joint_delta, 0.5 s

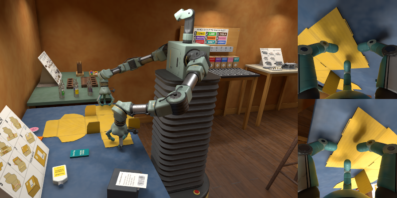R joints 55 46 -69 76 109 -85 -42, 527 -287 11, 0 30 -95, -2 95 30, 46, tips 0 -33 133, 26 15 132, -26 15 132. L joints 58 46 -76 82 107 -80 -36, 519 256 11, 1 -30 -95, -2 95 -30, 46, tips 0 33 134, 26 -15 133, -26 -15 132. Torso joints 424. Base. Camera 692 1283 660, -29 -89 -35, -95 30 5

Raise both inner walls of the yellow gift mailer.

R522516504535539477528496t500506498i500500501m500500501 L521515508534536484520496t500493498i500500500m500500500 B500500500
